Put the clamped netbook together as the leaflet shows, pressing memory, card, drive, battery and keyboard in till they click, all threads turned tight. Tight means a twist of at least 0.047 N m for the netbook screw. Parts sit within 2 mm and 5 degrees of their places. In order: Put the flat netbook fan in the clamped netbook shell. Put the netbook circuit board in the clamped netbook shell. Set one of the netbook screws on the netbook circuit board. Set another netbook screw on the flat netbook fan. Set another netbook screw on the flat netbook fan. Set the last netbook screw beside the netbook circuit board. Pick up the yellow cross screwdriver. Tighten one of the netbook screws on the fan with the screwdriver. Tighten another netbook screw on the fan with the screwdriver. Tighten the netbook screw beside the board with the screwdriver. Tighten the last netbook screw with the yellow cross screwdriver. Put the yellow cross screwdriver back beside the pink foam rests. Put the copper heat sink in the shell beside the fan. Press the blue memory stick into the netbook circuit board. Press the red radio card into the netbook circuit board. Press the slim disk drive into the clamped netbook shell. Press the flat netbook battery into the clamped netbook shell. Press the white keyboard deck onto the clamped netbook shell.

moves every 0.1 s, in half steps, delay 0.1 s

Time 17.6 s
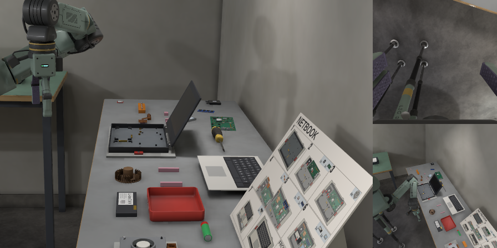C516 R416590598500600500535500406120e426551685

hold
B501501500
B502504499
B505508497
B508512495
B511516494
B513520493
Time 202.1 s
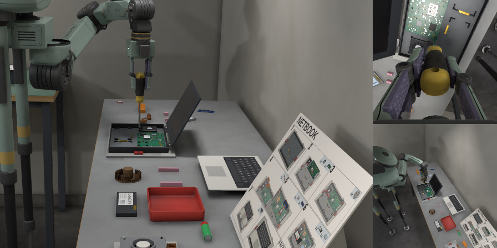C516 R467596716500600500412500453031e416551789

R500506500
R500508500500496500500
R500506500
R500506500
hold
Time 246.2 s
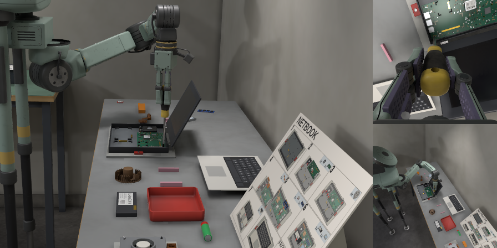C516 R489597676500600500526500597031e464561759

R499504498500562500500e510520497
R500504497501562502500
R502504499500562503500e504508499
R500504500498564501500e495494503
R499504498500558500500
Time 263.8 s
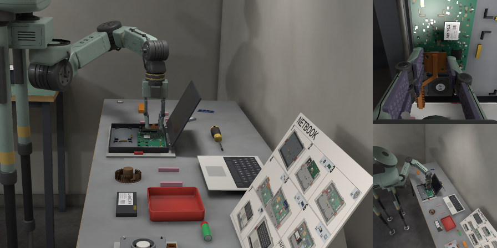C516 R479629711500600500400500491032e433566789

hold
hold
R500502500
R501504502
R501508502
R501510502
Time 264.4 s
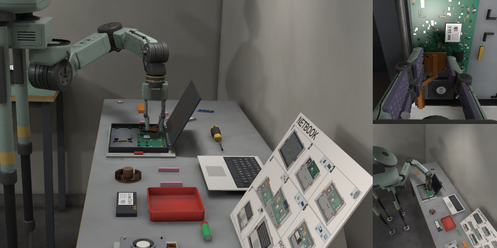C516 R480631711500600500400500491032e434568789

R500512500
R500512500
R500510500
R500510500
R500510500
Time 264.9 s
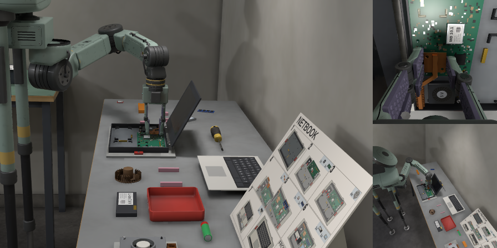C516 R480633711500600500400500490032e434569789

R500510500
R500510500
hold
R500500500
hold
hold
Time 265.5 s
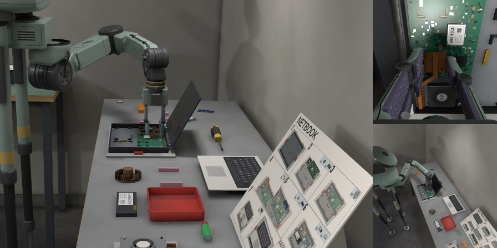C516 R480635711500600500400500491032e434570789

hold
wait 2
R500500500500500500510
R500500500500500500506
hold
hold
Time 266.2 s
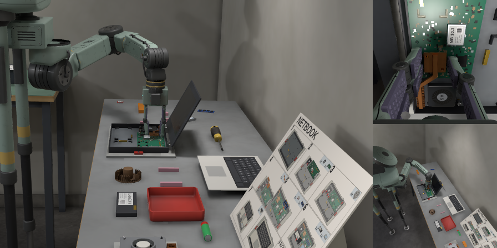C516 R480635711500600500400500490040e434570789

hold
hold
hold
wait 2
R501474502
R502446506500496500500
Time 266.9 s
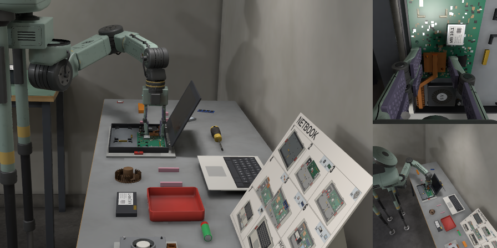C516 R480635711500600500400500491038e434570789

R500436517500482500500
R499448530500466500500e466466504
R501458546500444500500e451464511
R505466558500428500500e443470514
R512478565500422500500e445472510
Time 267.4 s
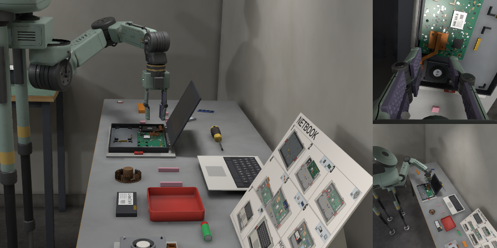C516 R480621717500600500406500466038e427563790

R520488569500420500500e452472505
R529496568500422500500e473504510
R535502569500420500500e487522512
R537506569501418502500e489512508
R537506569503418500500e487488499
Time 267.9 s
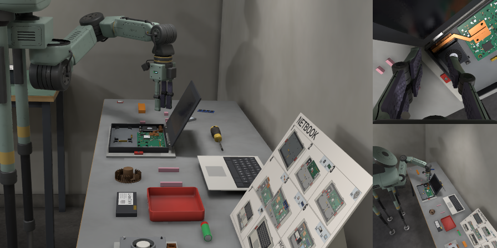C516 R486618735500600499452499412038e416561793

R536506568502422499500e488484497
R536504568502422499500e495506503
R536504568502420499500e503522508
R536506568500420500500e505512504
R536506568500420500500e503496498
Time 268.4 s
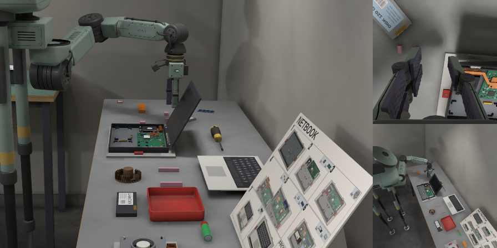C516 R496619754500600500526500403038e415562794

R536504568502420499500e507492495
R536504568502420499500e511492495
R536506568502420499500e513492493
R536506568502422499500e517494493
R536504568502420499500e521496492
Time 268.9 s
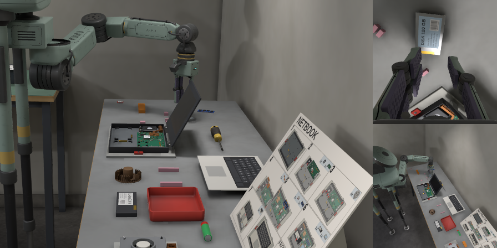C516 R505621772500600500584500446038e418561793

R536504568502420499500e523496491
R536506568502420499500e527502490
R537506569502418499500e532504489
R539506568502420499500e538506488
R538504566502422499500e539508486
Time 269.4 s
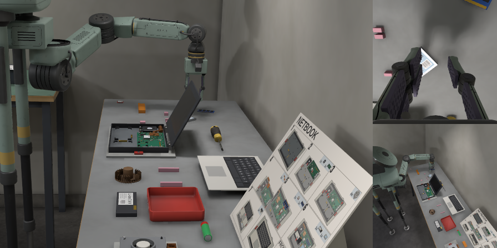C516 R515622791500600500598501518038e425561790

R535506566502422499500e541512485
R535506566502420499500e546514482
R535510563502420499500e549520479
R528520549502424499500e540522484
R517532534502430499500e530520491
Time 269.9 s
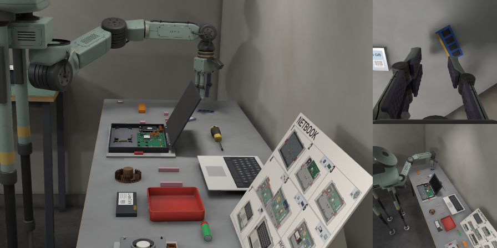C516 R525624808500600500561500580038e437565786

R510534517502446499500
R505530507502462499500
R502518503500480500500
R500506500500494500500
hold
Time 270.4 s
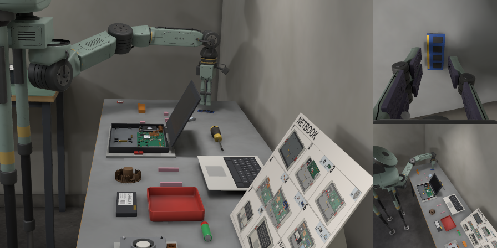C516 R527631813500600500521500598038e442569784

R500500500
R500502500
R500516500500502500500
R500532500
R498540501500502500500
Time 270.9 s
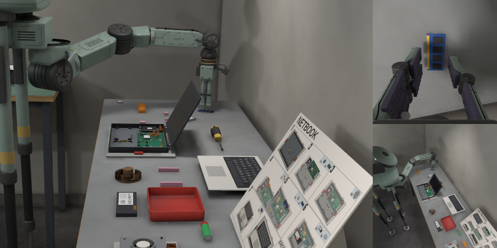C516 R527632813500600500521500598038e442570785

R500534500
R500518500
hold
hold
R500500500500500500486
hold
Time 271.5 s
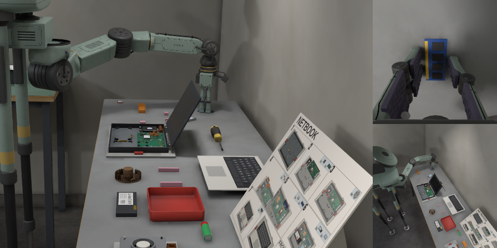C516 R527639813500600500522500598038e441573786

hold
hold
hold
hold
R500500500500500500493
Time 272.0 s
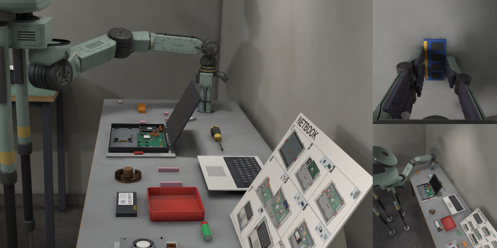C516 R527639813500600500522500598029e441573786

R500500500500500500504
hold
hold
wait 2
R500472500
R499442498500502500500e500470493
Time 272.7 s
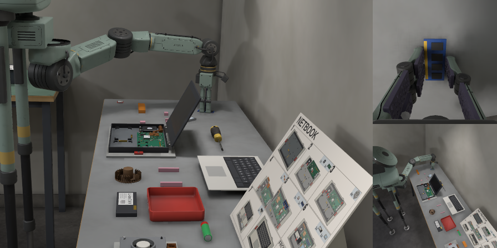C516 R527639813500600500522500598029e441573786

R492426489500510500500e491456494
R483432476500520500500
R471448459500544500500
R459462443500566500500
R452476433498574501500
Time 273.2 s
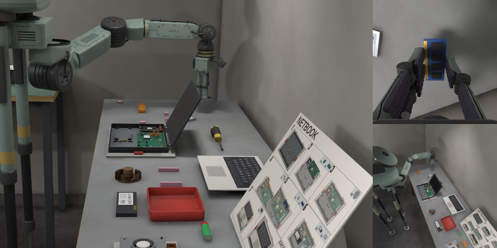C516 R523622807501600501544499590029e435563786

R449480428498576501500
R448480427498578501500e446498521
R448478427498580501500e451500518
R449480426500580503500e459496512
R449482426500578503500e463494510
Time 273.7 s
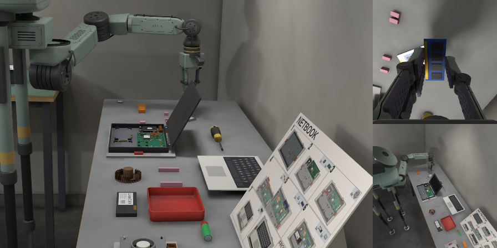C516 R509616788501600501592499538029e419559792

R449480426497576502500e464496508
R448480427497578502500e466500507
R452482426498578501500e475504506
R457484423498580501500e485508506
R461486418498580501500e495506503
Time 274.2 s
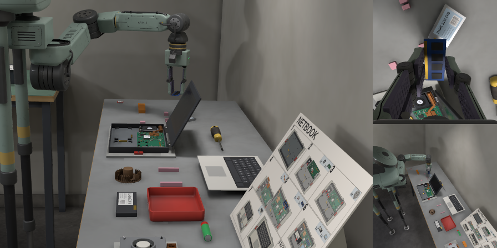C516 R496611768501600501595499469029e410558794

R467490416500580503500
R473492414500578503500
R478494415498578501500e529514499
R483498411498578501500e536512496
R486500409498578501500e543500489
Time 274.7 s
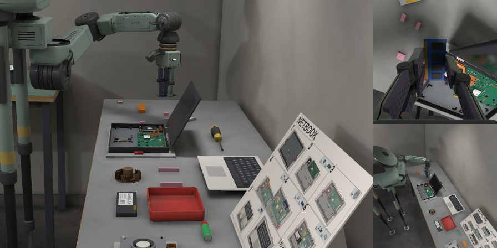C516 R488609746500600501550500413029e412560794

R490504407498578501500e548498485
R490506411500578500500e556506485
R491510413500578500500e562516483
R493514414498576501500e566520479
R493522414498576501500e569524475
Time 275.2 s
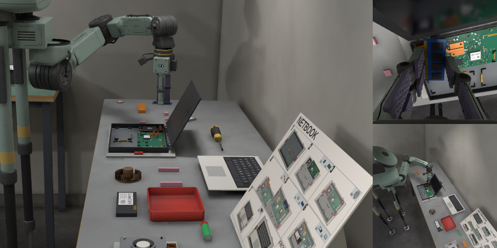C516 R485610721500600501480501402029e426562790

R493528414498578501500e572526470
R493534414500578500500e573530468
R495534417499576498500e571530462
R497534424497570500500e564528459
R497536431498566501500e558528461
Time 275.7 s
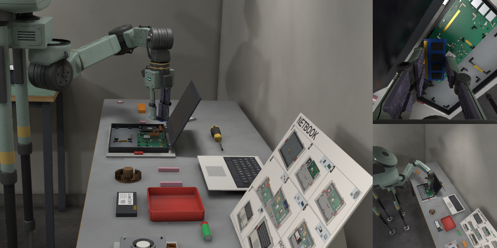C516 R484618699500600501420500439029e446568782

R498536445500560500500e547528466
R497538458499556498500e536532474
R498536477499544498500e519528489
R499534488500534500500
R500520497500518500500
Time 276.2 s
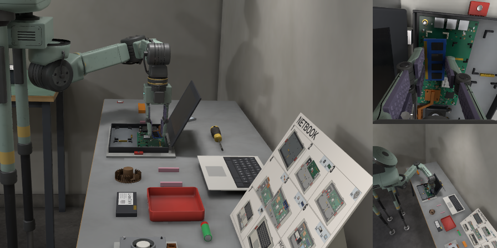C516 R483628687500600500401500485029e457576774

hold
hold
R498500501500500500500
hold
R500504500
R501508502
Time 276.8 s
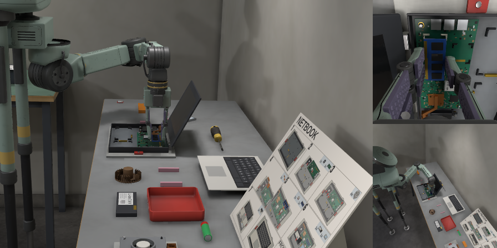C516 R483630687500600500400500490029e458578773

R500510503
R498510501
R500510500
R500510500
R500510500
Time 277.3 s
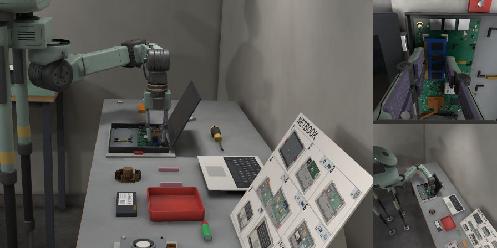C516 R483633688500600500401500490029e458579774

R500510500
R500512500
R500512500
R500498500
hold
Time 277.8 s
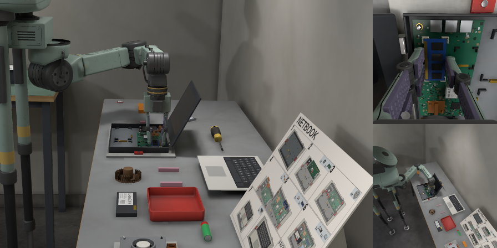C516 R483635687500600500400500490029e458581774

hold
hold
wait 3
R500504503
R500506503
R500508503
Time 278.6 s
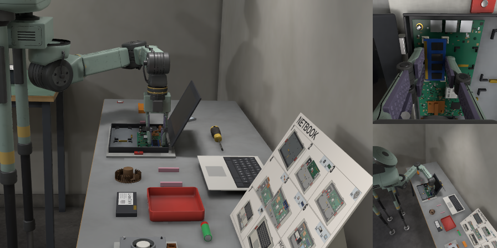C516 R483635687500600500400500490029e458581774

R500512500
R500516500
R501520502
R500520503
R500524503
R500528503
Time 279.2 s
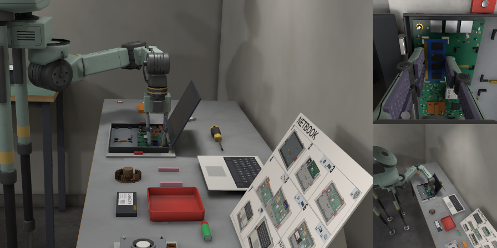C516 R483635687501600500401501490029e458581774

R500532503
R501502502
hold
hold
hold
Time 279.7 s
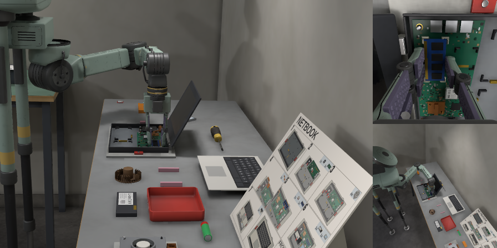C516 R483635687501600500400501490029e458581774

hold
hold
R500502503501500502510
R500502503501500502505
hold
hold
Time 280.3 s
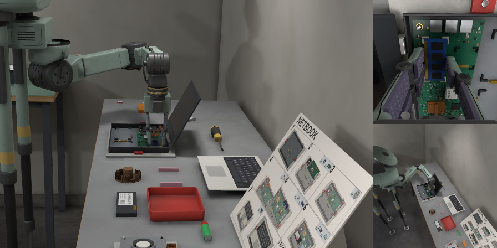C516 R483635687500600500401500490032e458581774

hold
hold
R496474505
R495448513
R488444541
R479460570e438488554
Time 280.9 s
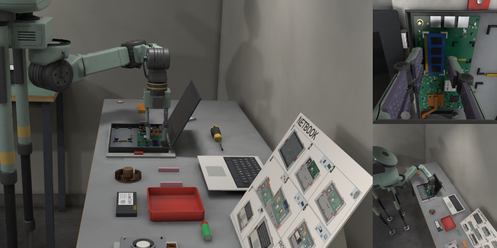C516 R482630689500600500400500490034e457579775

R470480598e409500572
R466494613e381486578
R461500624e359490579
R460500627e359512567
R462502626e354504551
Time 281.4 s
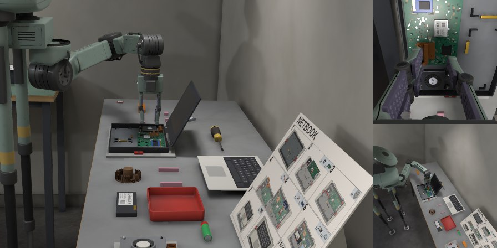C516 R475624715500600500401500490034e430577792

R462502628e350492534
R461500624e360506521
R463500623e364492506
R462500626e373490495
R460500627e387508490
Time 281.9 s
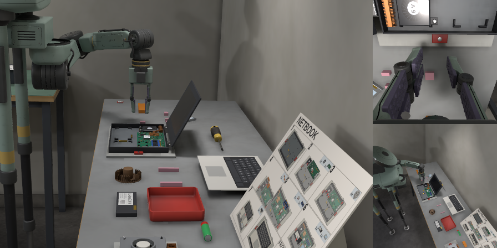C516 R464624748500600500400500490034e392578800

R461500624e398494482
R462500626e408484478
R462500628e426498479
R463502627e444514484
R463500627e458512486
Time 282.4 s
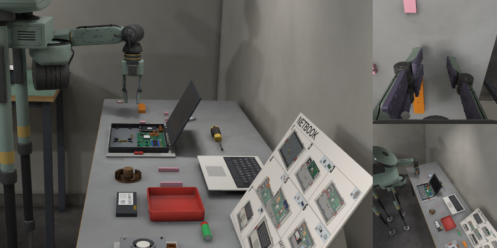C516 R453624781500600500400500490034e365577796

R462500626e467512489
R463500627e477508492
R464502622e490510497
R465500619e497506500
R469502608e504502502
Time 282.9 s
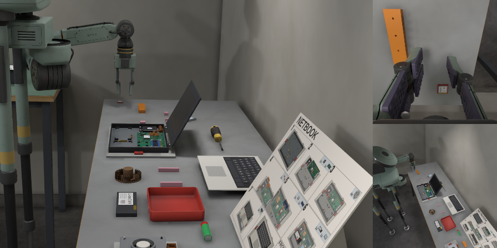C516 R443624815500600500401500490034e357580793

R475508592e511500505
R481516573
R490530544
R498540521
R502530506
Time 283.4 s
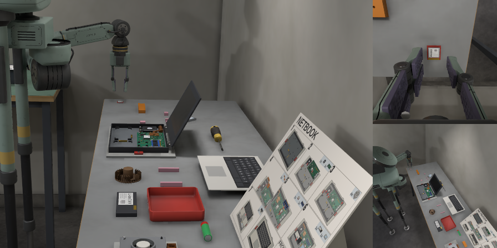C516 R436627837500600500401500490034e358582794

hold
R502500499
hold
R501504502
R503516500
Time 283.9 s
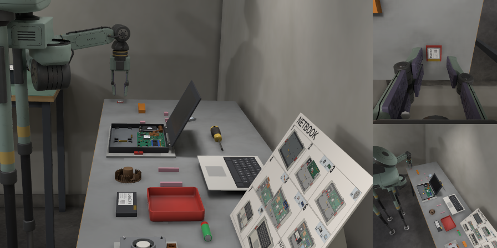C516 R436631838500600500400500490034e358584794

R503530500
R502538499e497514500
R502534499
R500518500
R500506500
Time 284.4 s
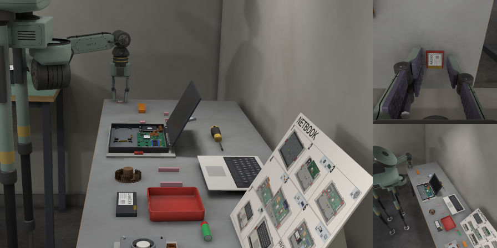C516 R437638838500600500400500490034e358587794

hold
hold
R500500500500502500488
hold
hold
hold
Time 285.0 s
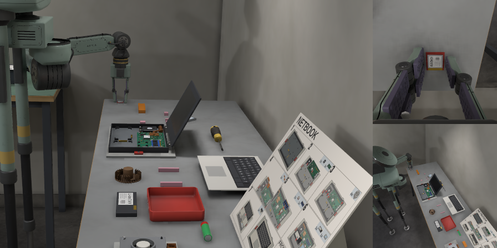C516 R437639838500600500400500491028e358588794

hold
hold
R500500500500500500494
hold
hold
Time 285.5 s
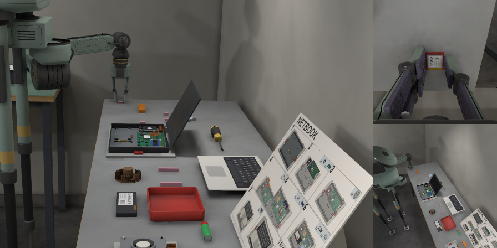C516 R437639838500600500400500491026e358588794

R500472500
R500444497
R505430479e502464499
R510436459e497462495
R518458428e491478494
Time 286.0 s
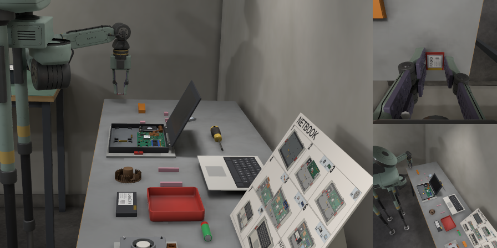C516 R437628835500600501400500491026e358583794

R521482406e486472490
R527496390e483460487
R529502379497500500500e491470491
R529502376e500484497
R529500376e512490503
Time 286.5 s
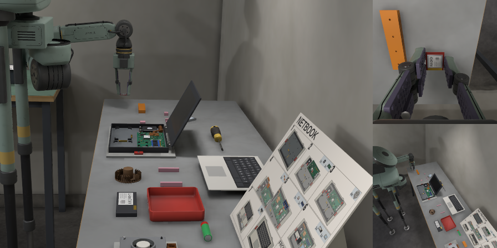C516 R444624808500600501400500491026e356575792

R530500373e520490508
R529502376e530488511
R531502375e544482513
R531500375e555478515
R531500375e563476516
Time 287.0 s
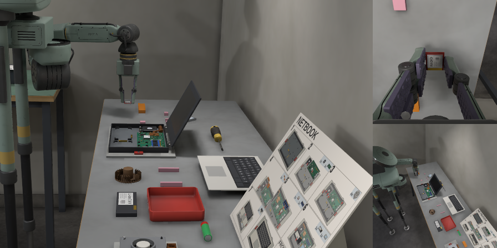C516 R451624775500600501400500491026e362571793

R530500373e579480517
R529500376e592488518
R531500375e608484514
R531500375e619470501
R531500375e625460489
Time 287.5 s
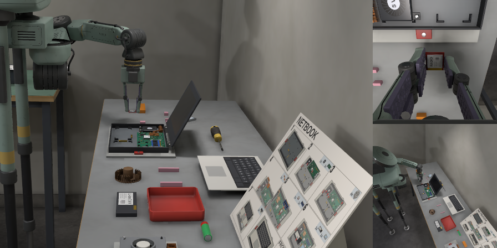C516 R459624742500600501400500491026e385565797

R529500376e634472480
R532500373e648488473
R531500375e655512462
R530500377e646506449
R528500381e638510438
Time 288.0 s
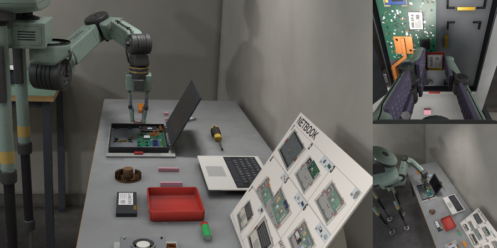C516 R467624709500600501400500491026e422559791

R526502395e618516435
R519506417e586512445
R515512435
R509524461
R506534481
